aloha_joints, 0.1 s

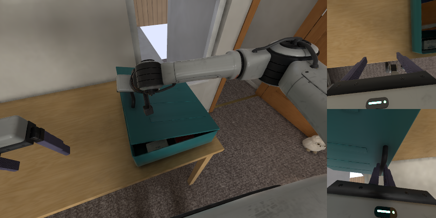R joints 88 23 -96 103 -139 65 95, 594 10 974, 69 24 -68, -8 96 27, 14. L joints 106 70 -99 134 89 -87 70, 364 270 978, 17 2 -99, 10 -99 0, 112. Torso joints 370. Base. Head -14 49. Camera 147 -19 1336, 64 -16 -75, -25 -97 0
[1.855, 1.221, -1.726, 2.346, 1.555, -1.525, 1.226, 0.88, 1.537, 0.402, -1.671, 1.796, -2.418, 1.128, 1.656, 0.11, 0.370, 0.000, 0.000, 0.000, -0.250, 0.849]

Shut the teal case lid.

[1.856, 1.222, -1.726, 2.348, 1.556, -1.526, 1.227, 0.88, 1.534, 0.399, -1.674, 1.793, -2.408, 1.127, 1.644, 0.00, 0.370, 0.000, 0.000, 0.000, -0.249, 0.849]
